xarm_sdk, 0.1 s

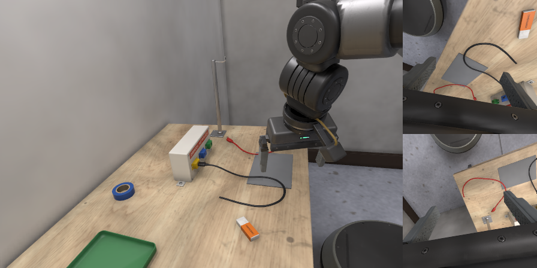R 383 55 358, 0 0 -100, 0 100 0, 110. L 376 455 137, 16 -33 -93, 90 44 0, 110. Camera 320 925 435, 45 -79 -42, -89 -44 -12
right.set_servo_cartesian([382.5, 54.9, 357.7, -180.0, 0.0, -180.0])
right.set_gripper_position(850)
left.set_servo_cartesian([375.9, 454.9, 137.0, -179.9, 21.3, 115.9])
left.set_gripper_position(850)

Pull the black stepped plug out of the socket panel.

right.set_servo_cartesian([382.7, 54.9, 357.3, -180.0, 0.0, -179.9])
left.set_servo_cartesian([406.0, 422.7, 121.7, -187.6, 20.8, 94.6])
